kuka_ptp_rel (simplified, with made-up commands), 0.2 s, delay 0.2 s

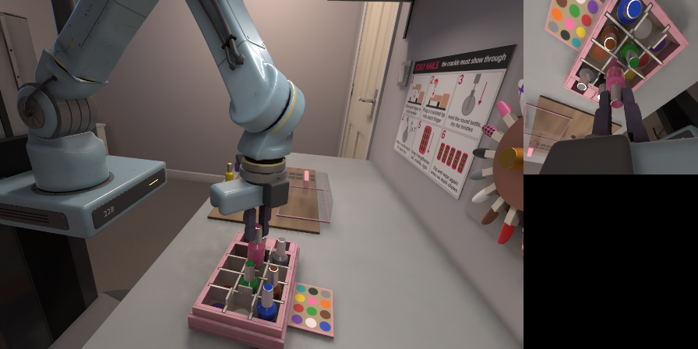R joints 5 40 -17 103 7 45 1, 554 -148 115, 1 0 -100, -71 -71 -1, 14. Torso joints 496. Base. Camera 604 -494 342, -14 92 -36, 98 18 6

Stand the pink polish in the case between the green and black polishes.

PTP_REL {A1 0.38, A2 1.25, A3 0.50, A4 0.52, A5 1.83, A6 -2.50, A7 -0.42}
GRIP(0.4)
